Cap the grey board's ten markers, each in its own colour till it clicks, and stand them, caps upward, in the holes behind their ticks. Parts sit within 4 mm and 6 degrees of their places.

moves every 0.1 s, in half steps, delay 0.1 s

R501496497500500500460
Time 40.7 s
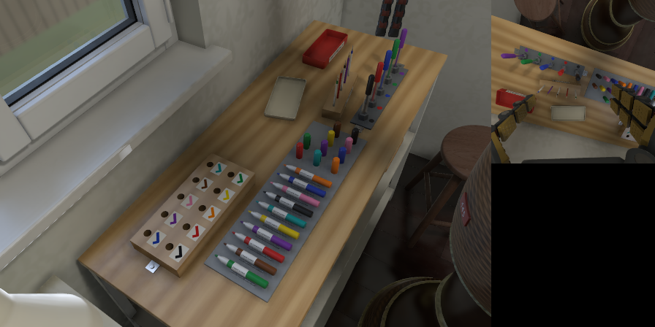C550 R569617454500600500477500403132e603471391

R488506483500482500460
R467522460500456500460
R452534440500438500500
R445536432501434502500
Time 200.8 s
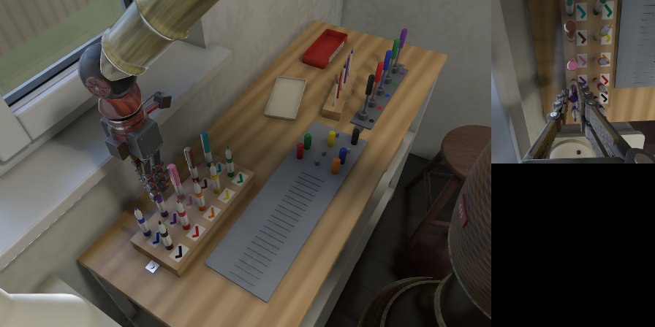C550 R442654372500600500583500444014e528524358

hold
hold
hold
hold
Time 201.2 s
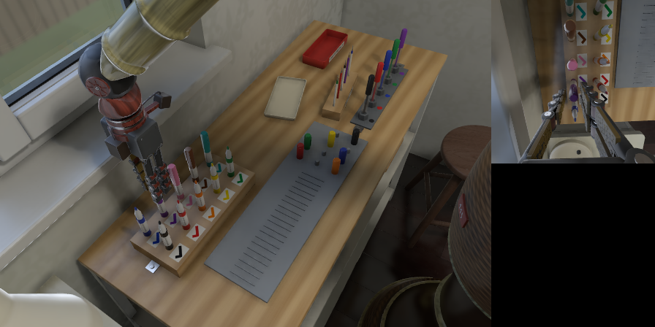C550 R442654372500600500583500444028e528524358

R503484501
R503456501
R511438504
R531444511
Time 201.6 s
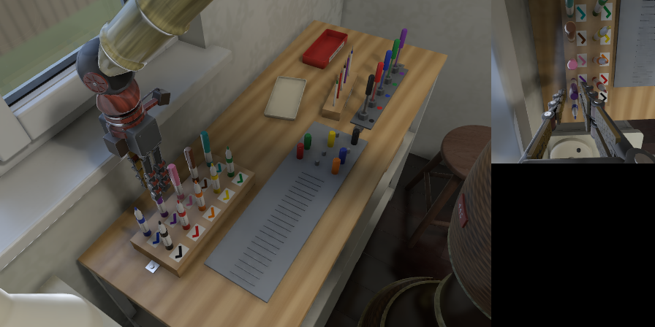C550 R441651372500600500583500444028e529521358

R552460519
R566472526
R576482530
R589494534
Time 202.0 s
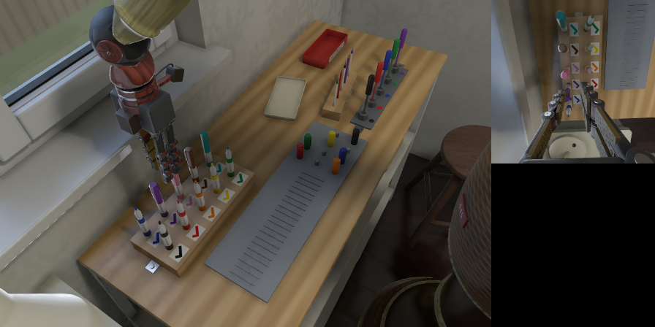C550 R451641375499600500583501444028e535509360

R596500535
R599506538
R602512539
R602516539
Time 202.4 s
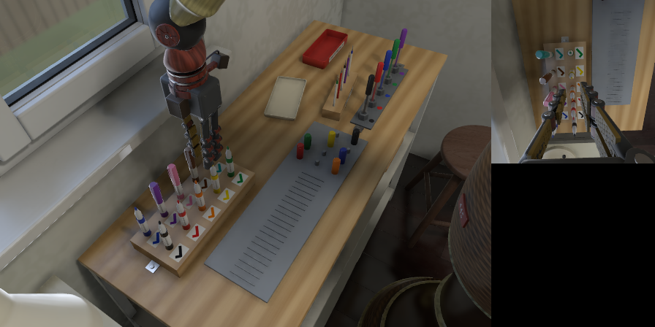C550 R471642383499600500583501444028e545498364

R602518539
R601522537
R601526537
R599526538
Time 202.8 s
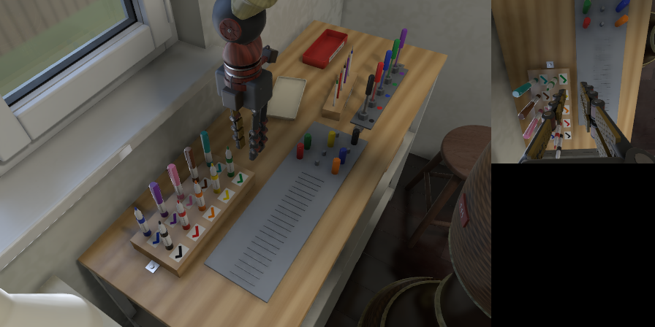C550 R495648393499600500583501444028e554493372

R598528536
R598530536
R598532534
R596534535
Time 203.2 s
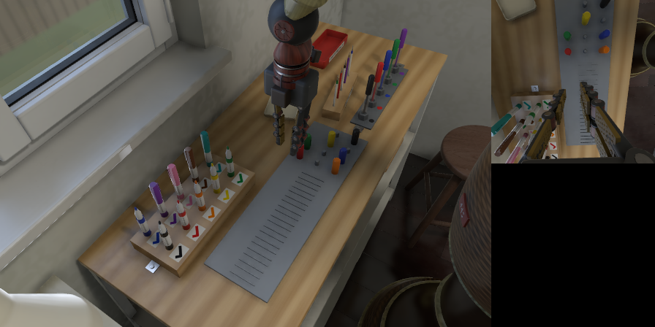C550 R517655401499600500583500444028e561492380

R593536534
R590538531
R583538530
R574538525
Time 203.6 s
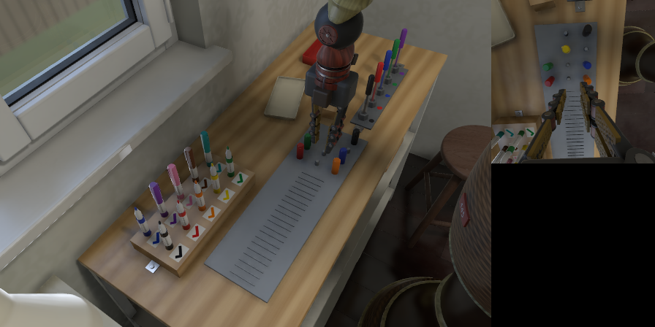C550 R534662408499600500583500444028e564495387

R554530518
R527512508
hold
R500496496
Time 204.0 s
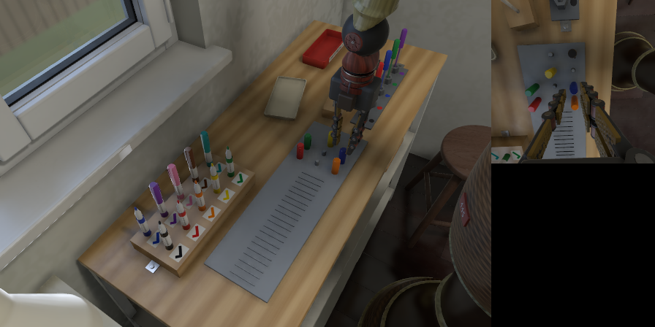C550 R546669412499600500583500444028e567499394

hold
hold
hold
R501494497
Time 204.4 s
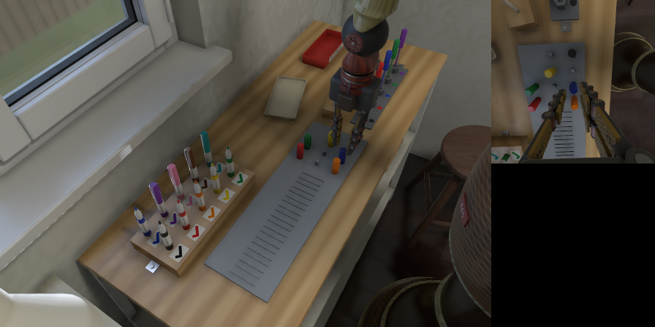C550 R546669412500600500583500444028e567499394

hold
hold
hold
R501512497
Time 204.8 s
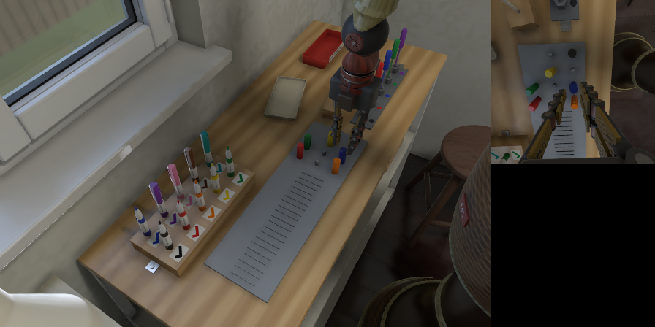C550 R546669412500600500583500444028e567499394

R503526497
R503534497
R501532497
R501522497
